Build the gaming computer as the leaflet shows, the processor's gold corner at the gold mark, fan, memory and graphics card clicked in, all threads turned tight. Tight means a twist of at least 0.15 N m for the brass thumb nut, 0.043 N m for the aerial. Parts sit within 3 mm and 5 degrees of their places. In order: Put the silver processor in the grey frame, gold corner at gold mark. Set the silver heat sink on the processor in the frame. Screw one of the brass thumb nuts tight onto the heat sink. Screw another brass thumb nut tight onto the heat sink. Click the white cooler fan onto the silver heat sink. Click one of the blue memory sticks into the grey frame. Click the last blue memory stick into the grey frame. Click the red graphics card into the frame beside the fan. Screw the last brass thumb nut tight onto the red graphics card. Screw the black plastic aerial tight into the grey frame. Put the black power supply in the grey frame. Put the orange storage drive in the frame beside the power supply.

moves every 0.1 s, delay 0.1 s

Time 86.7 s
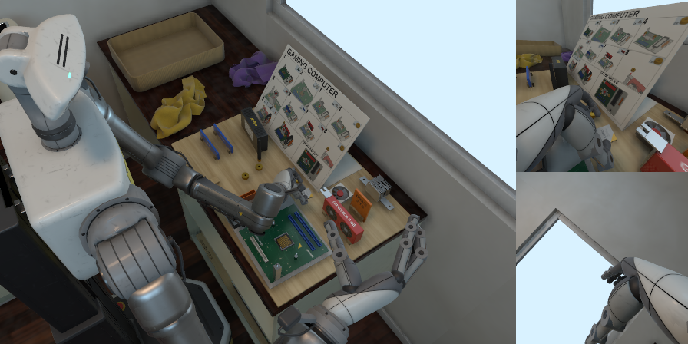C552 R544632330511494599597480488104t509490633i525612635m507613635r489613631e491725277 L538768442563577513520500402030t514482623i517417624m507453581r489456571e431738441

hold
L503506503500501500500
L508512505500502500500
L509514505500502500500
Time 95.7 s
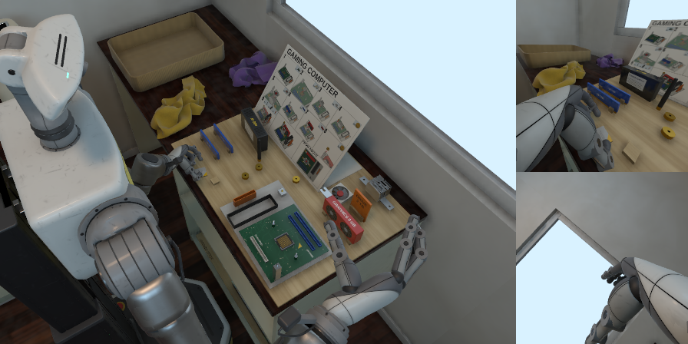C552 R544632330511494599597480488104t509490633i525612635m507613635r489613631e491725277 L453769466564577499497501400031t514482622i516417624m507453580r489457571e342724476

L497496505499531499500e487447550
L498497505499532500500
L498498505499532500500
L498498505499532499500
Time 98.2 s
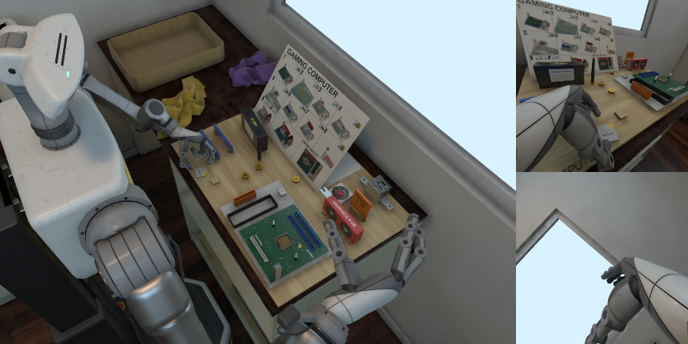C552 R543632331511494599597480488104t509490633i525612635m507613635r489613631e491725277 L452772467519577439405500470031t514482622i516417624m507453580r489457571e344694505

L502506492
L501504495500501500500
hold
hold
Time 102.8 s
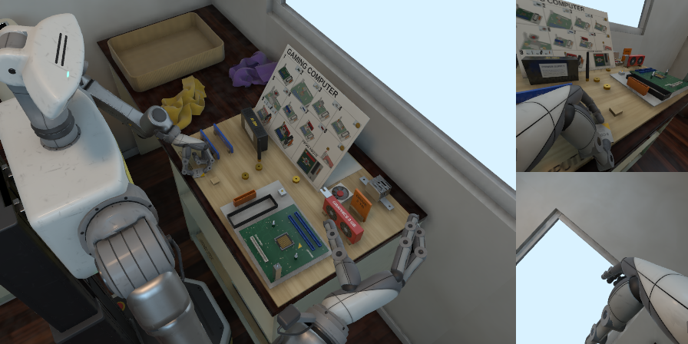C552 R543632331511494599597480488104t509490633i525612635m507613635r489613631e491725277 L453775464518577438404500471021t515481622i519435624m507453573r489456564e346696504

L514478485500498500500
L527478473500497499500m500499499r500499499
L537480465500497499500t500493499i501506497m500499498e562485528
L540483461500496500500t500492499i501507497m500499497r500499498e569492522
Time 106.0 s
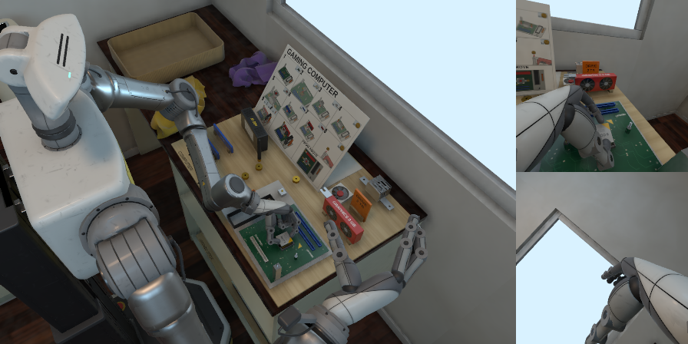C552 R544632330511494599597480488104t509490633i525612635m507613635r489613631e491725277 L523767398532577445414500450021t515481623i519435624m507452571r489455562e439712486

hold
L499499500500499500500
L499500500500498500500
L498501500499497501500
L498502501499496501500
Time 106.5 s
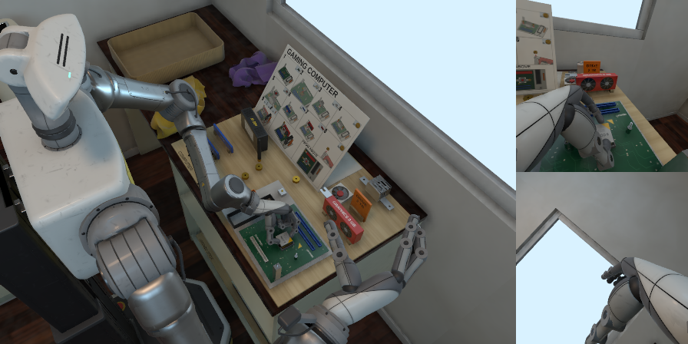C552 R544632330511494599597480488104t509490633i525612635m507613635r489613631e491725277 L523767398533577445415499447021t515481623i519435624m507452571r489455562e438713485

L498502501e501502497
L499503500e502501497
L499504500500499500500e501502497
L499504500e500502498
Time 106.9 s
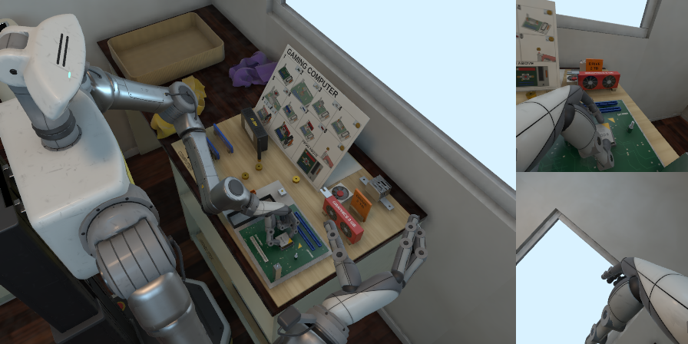C552 R544632330511494599597480488104t509490633i525612635m507613635r489613631e491725277 L523769398534577446416499445021t515481623i519435624m507452571r489455562e438714484

L498504500
L498504500
L498503500t500495499r500500501
Lt500494499i501507497m500500499
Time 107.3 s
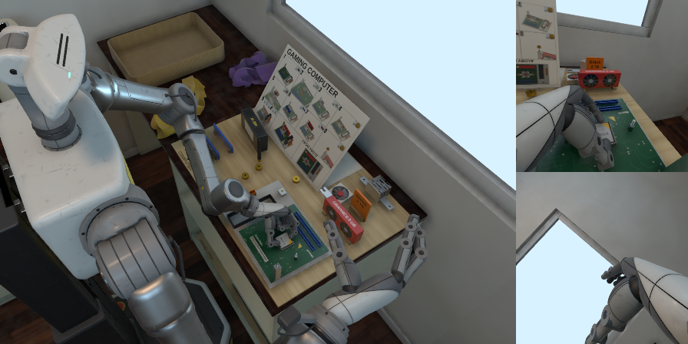C552 R543632330511494599597480488104t509490633i525612635m507613635r489613631e491725277 L523770398535577446417499445021t515480622i519434624m507452571r489455563e438715484

Lt500494499i501508496m500500498r500499499
Lt500493499i501509496r500499498
L499499500t500492499i501510496m500500498
Lt500491499r500500499
Lt500491499i502510496
Lt500491499r500500499
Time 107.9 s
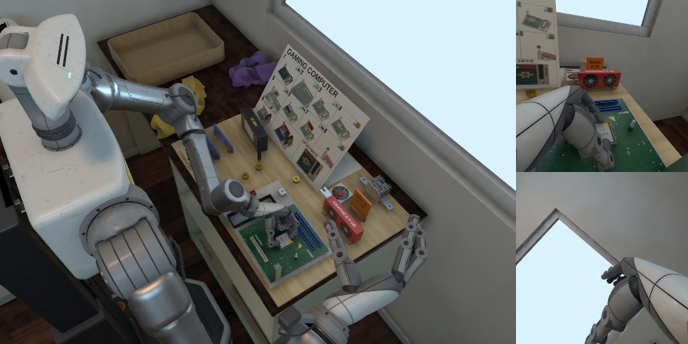C552 R544632330511494599597480488104t509490633i525612635m507613635r489613631e491725277 L523770398534577446417499445021t515480622i518435624m507452568r489454561e438715484

Lt500491499
Lt500491498
L498500500t500496499i501505498
Lt500501500i499500500
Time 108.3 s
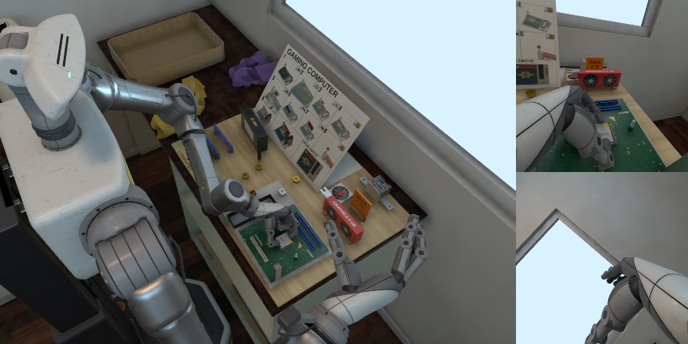C552 R544632330511494599597480488104t509490633i525612635m507613635r489613631e491725277 L523770398535577446417499445021t515480622i519435625m507452568r489454560e438715483

Li500499500
hold
Lt500502500i500499500
Lt500502501i500498500
Lt499505504i499494500m500500501r500500501
Lt498507507i498487499m500501506r500502505
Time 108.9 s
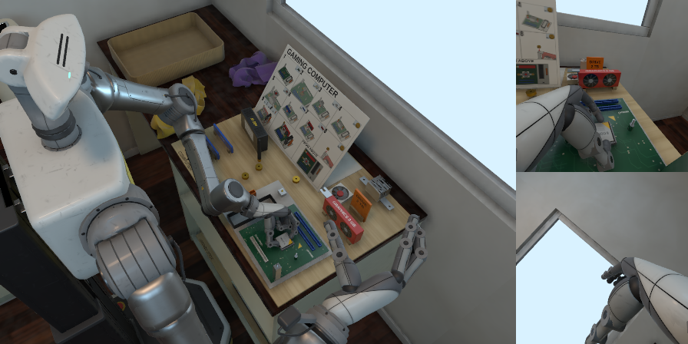C552 R544632330511494599597480488104t509490633i525612635m507613635r489613631e491725277 L523770398535577446417499445026t514484624i518431625m507452568r489454560e438715483

Lt499505505i498487499m500502508r500501506
Lt500502502m500501508r500501506
Lt500502500m500500505r500501506
Lt500503499m500499503
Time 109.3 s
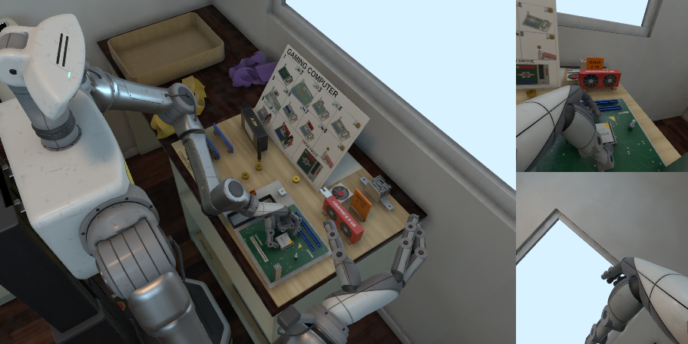C552 R543632330511494599597480488104t509490633i525612635m507613635r489613631e491725277 L523770398534577446417498445034t513486628i517418624m507453578r489456568e438715484

Lt499506500m500500502r500501503
Lt499507499
Lt499509499
Lt499509499
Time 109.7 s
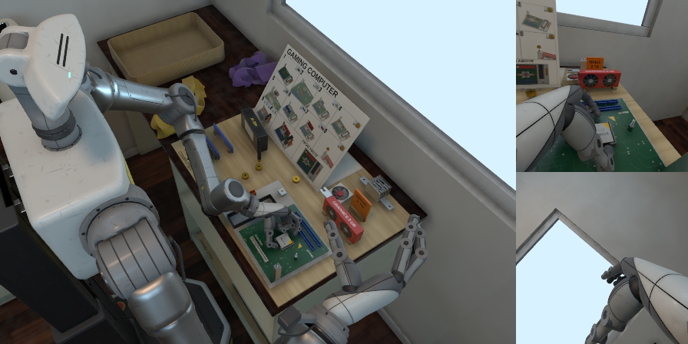C552 R544632330511494599597480488104t509490633i525612635m507613635r489613631e491725277 L523770398534577446417498445040t512491627i516418624m507453580r489457571e438715484

hold
R498499501
R498498503502498501500
R497496508504494504500
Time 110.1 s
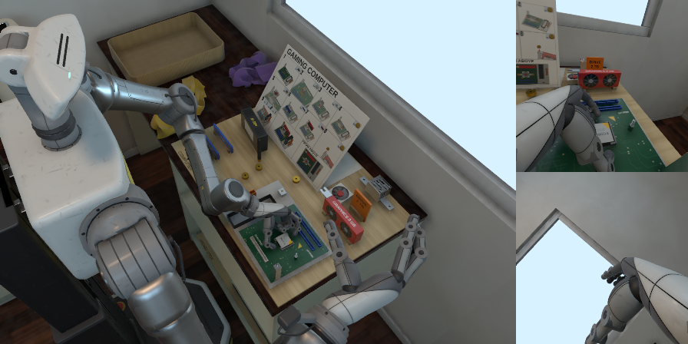C552 R543632331510493599597480489104t509490633i525612635m507613635r489613631e491725277 L523770398534577446417498445044t512496626i516418624m507453580r489457571e438715484

R496493513507490507500e507497501
R496491518509487510500e508495500
R495490521511483513500e511495502
R495488525513479518500e514494504
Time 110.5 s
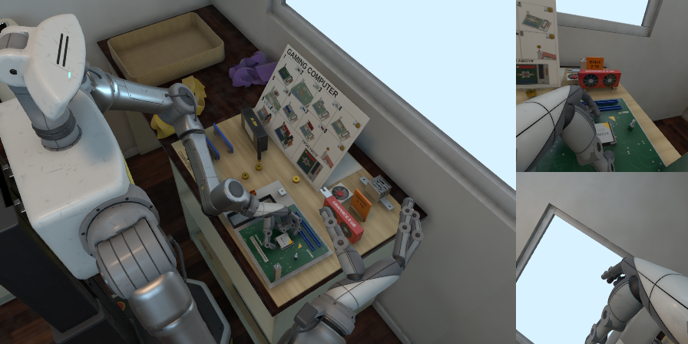C552 R542628338493480598600495506104t509490633i525612635m507613635r489613631e495723278 L523770398534577446417498445044t512496626i516418624m507453580r489457571e438715484

R496487528515476523500e516493505
R497486530516473527500e517492506
R498486531515471532500e519490506
R501487533513468538500e521488506
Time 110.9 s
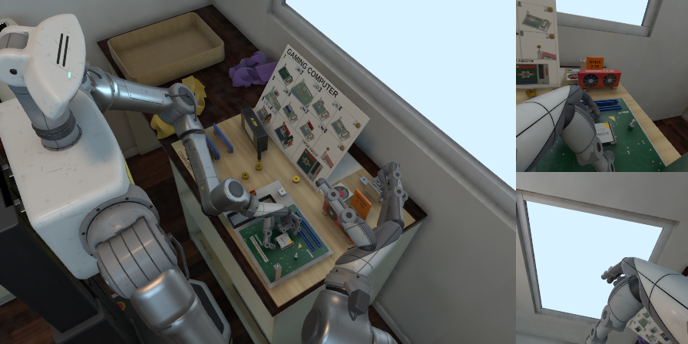C552 R540622350470452582585527546104t509490633i525612635m507613635r489613631e502719280 L523770398534577446417498445045t512496626i516418624m507453580r489457571e438715484

R506489536512467544500e522487507
R511493539509466549500e522486507
R516498543505465554500e522484507 Lt500501500
R520504547502465559500e522482507
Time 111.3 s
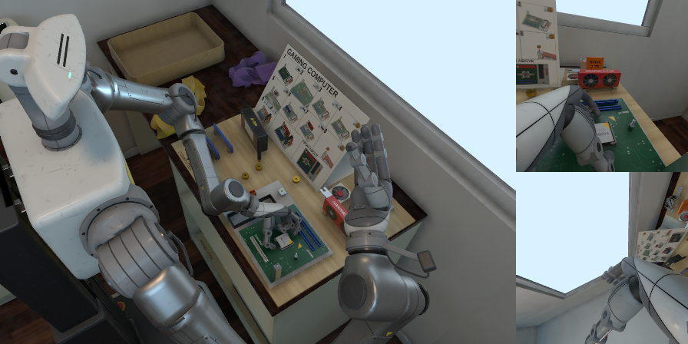C552 R546618365481422559518557580104t509490633i525612635m507613635r489613631e512713283 L523770398534577446417498445045t512496626i516418624m507453580r489457571e438715484

R524512551498467563500e522481507
R527522555493468566500e521480506
R529533557489470569500e521478506
R529545557486473572500e519478505
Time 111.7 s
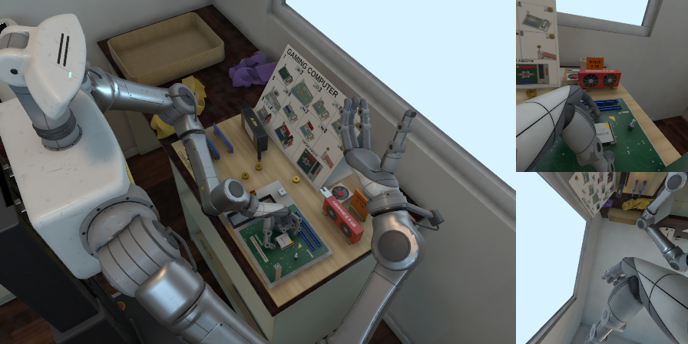C552 R560627388527431567431535564104t509490633i525612635m507613635r489613631e521705286 L523770398534577446417498445045t512496626i516418624m507453580r489457571e438715483

R528556555483476574500e518477504
R525564551481479574500e518475504 Lt500501500
R520566544480484572500e518473503
R512563537480488568500e518470502
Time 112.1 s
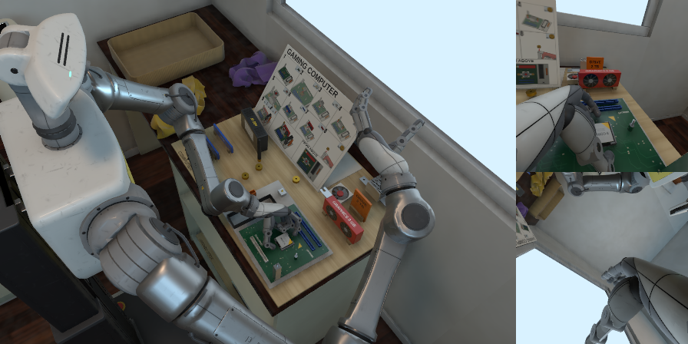C552 R572656411544495590418457538104t509490633i525612635m507613635r489613631e528695288 L523770398534577446417498445045t512496626i516418624m507453580r489457571e438715483

R504554530480491563500e518465502
R498544524480494558500e518460502
R494535517481497553500e517456501
R493530509482500548500e515455500
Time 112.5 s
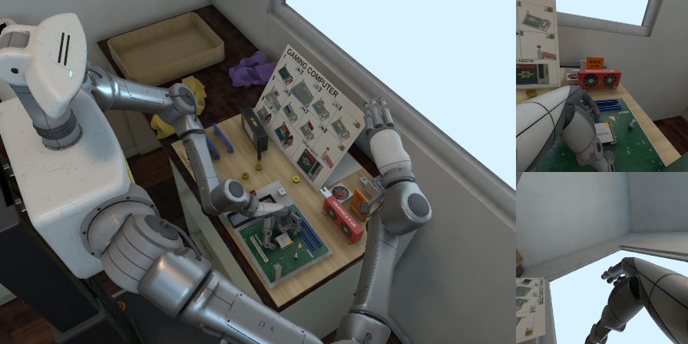C552 R571678422513548587472418550104t509490633i525612635m507613635r489613631e536680289 L523770398534577446417498445045t512496626i516418624m507453580r489457571e438715483

R495528502482503545500e512455499
R499527494482507543500e508456497
R503526487483510540500e504459495
R505526482484512537500e502462495
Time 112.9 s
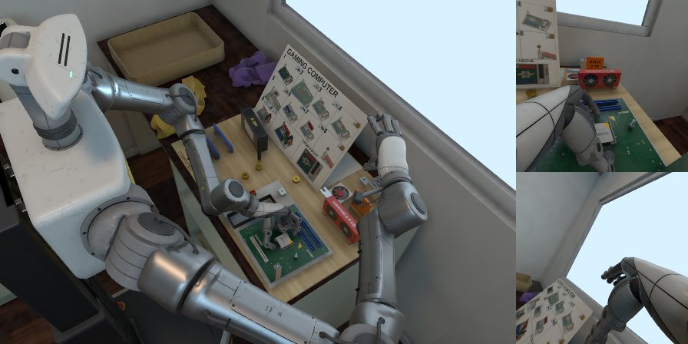C552 R570692419481566573528433568104t509490633i525612635m507613635r489613631e539662287 L523770398534577446417498445045t512496626i516418624m507453580r489457571e438715483

R507526478485514534500e501465496
R508523476487515530500e499470495 Le500499499
R509520475489515527500
R507519475490515524500 Lt501495501
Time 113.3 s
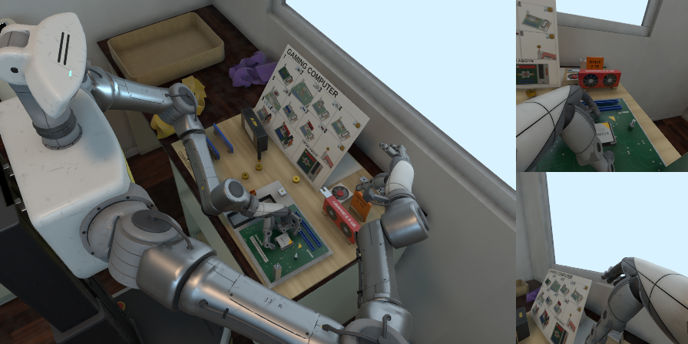C552 R574702409464566566567469567104t509490633i525612635m506613635r489613631e538650284 L522770398534577446417498445045t512496626i516418624m507453580r489457571e438715483

R506515477491513520500 Lt501494501
R504513479493511516500
R503510484495509512500
R502507488496507509500 Lt500499501
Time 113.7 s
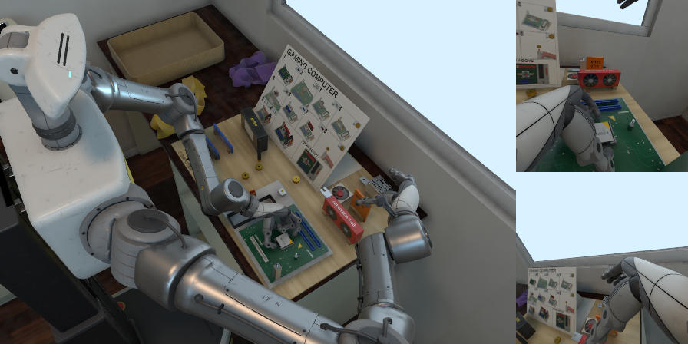C552 R576708400459562567583495556104t509490633i525612635m506613635r489613631e536644282 L522770398534577446417498445040t512492627i516418624m507453580r489457571e438715483

R501503493497504505500
R499501498499502502500
hold
hold
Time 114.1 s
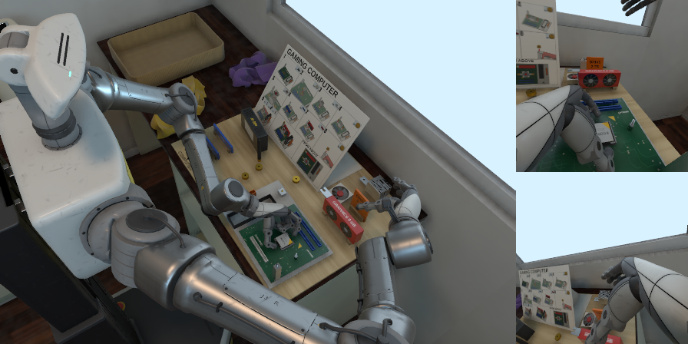C552 R577710398458561567585500552104t509490633i525612635m506613635r489613631e536643281 L522770398534577446417498445040t512492627i516418624m507453580r489457571e438715484

Lt500501500
hold
Lt500502500
R497498500 Lt500502500
R496498501 Lt500503500
hold
Lt500503500
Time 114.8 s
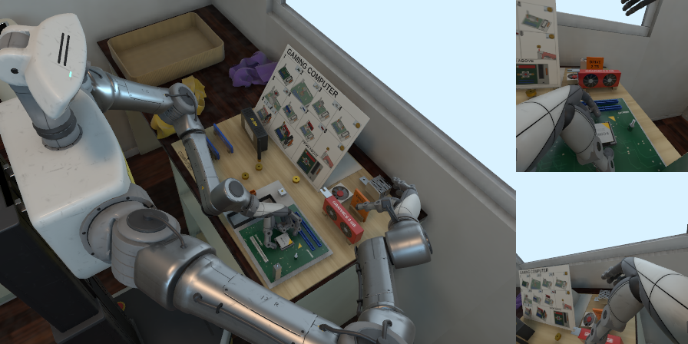C552 R576709398458561567585500553104t509490633i525612635m506613635r489613631e536643281 L523770398534577446417498445041t512493627i516418624m507453580r489457571e438715484

Lt500504500
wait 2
Rr500496501 Lt499504500
Rr499475499
Ri501500500r499439478
Rr500438450
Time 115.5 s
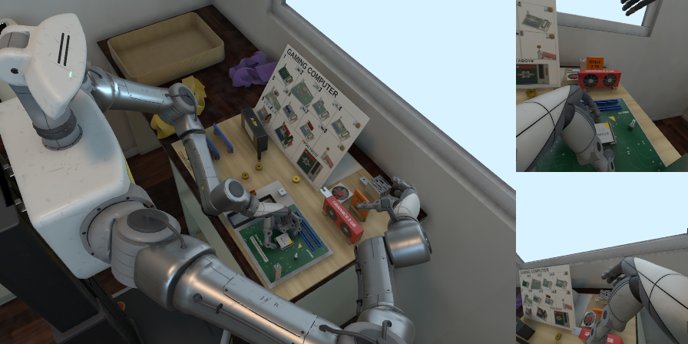C552 R576709398458561567585500553104t509490633i525612635m507613635r488594631e536643281 L523770398534577446417498445043t512494627i516418624m507453580r489457571e438715484

Rr502465445
Rr502492465
Rr501501489
Rr500500497
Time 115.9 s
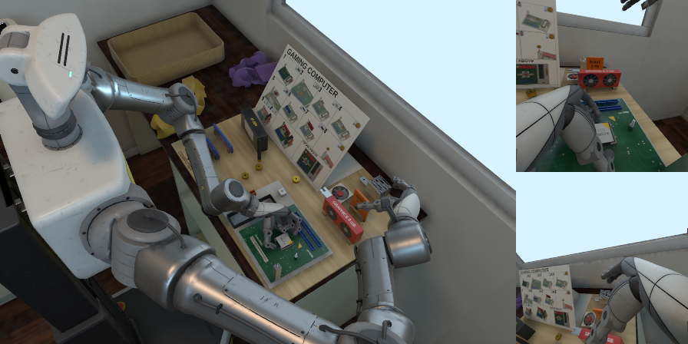C552 R576709398458561567585500553104t509490633i526612635m507613635r489544573e536643281 L523770398534577446417498445043t512495627i516418624m507453580r489457571e438715484

R499501503t501504501i500497501m500498500 L499496501
R502507510t501508501i500494501m500494500 L500485503
R506515520t502510500i500491500m500491500r500500499 L501473509501500500500t501496500
R511523530t502510500i500490499m500490500 L496465521t502490500e503475524
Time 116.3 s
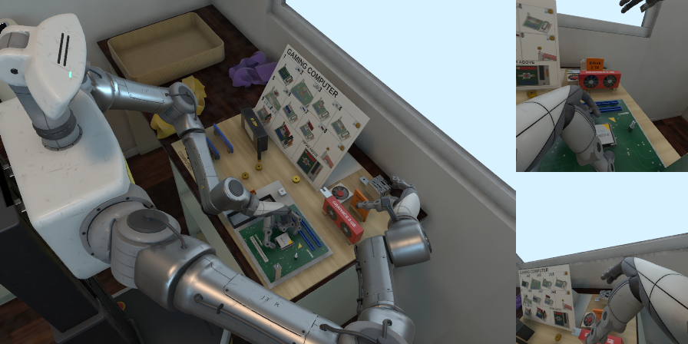C552 R577711401458561567585500553095t510496634i526607636m506608635r489544572e538647285 L523766398534577446417498445045t511497627i516418624m507453580r489457571e438712486

R514528537t501505500i500491499m500490500 L490463533t502490499e493470534
R516531541t501503500i500497500m500495500 L482469545499499499500t501492499e477473539
R516533542t500501500i500499500m501500500 L476476551498498498500t501495498e463476540
R516534542t500512500i500493500m500496500r500500499 L473481554498498498500t501496498e455477539
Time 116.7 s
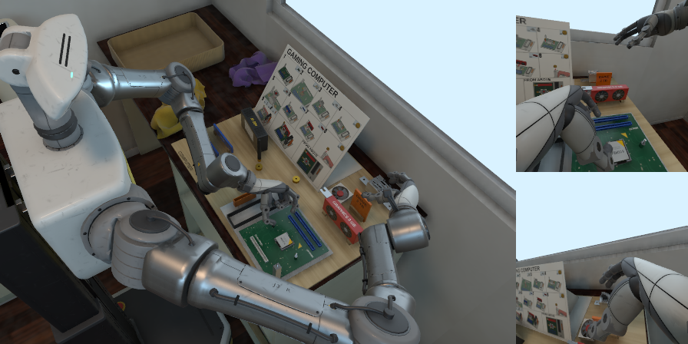C552 R584724416457561567585501553078t511504634i526598635m506598635r489544571e545658302 L518753414535577446417499444034t513485626i516418624m507453580r489457571e429701502

R516536541t500501500i500498500m500498500r500499500 L472485554498498498500t501497497e451477535
R516538539t500499500r500500501 L472488554497498498500t501497498e447477531
R514540535t499496500m500499500r500500501 L472488554497497498500e444475528
R512538528 L471489554497497498500e444474522
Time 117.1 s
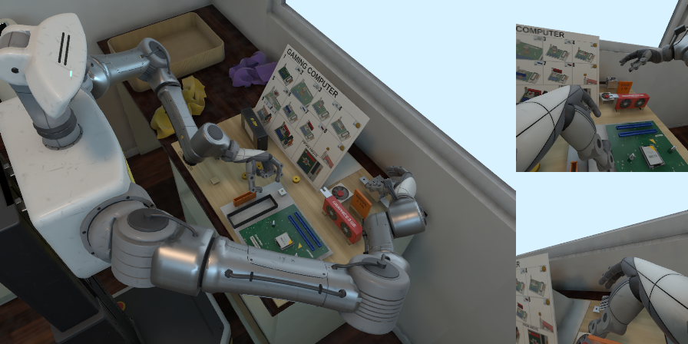C552 R591740433457561567584501554073t511506634i526595635m507596635r489543572e548668325 L507746437540574445419499441029t514481623i516418624m507453580r489457571e407691515

R508535520 L471489554497498497500e443473518
R504527511 L472489554498498497500e444473513
R501518504 L472489553498498498500e446474508
R500507499 L472489553497498498500e445480501
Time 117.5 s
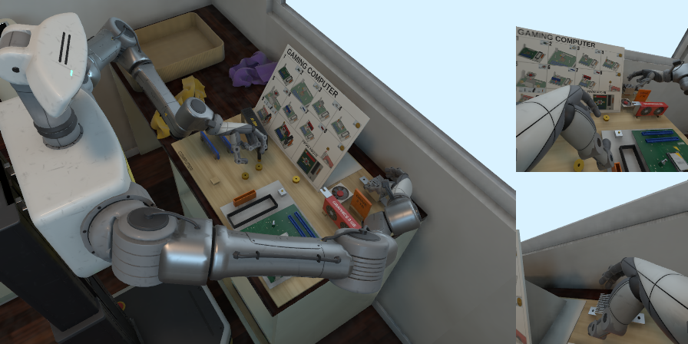C552 R594754441458561567585500553073t511506634i526596635m507595635r489543572e546676338 L496741460544571445422500438029t515481623i516418624m507453580r489457571e383679521

R499502498499501499500 L472490553497497498500e443488495
L472490553498497497500e446492491
R499500499 L472490553498497497500e450495488
L474490551498498497500e457497487
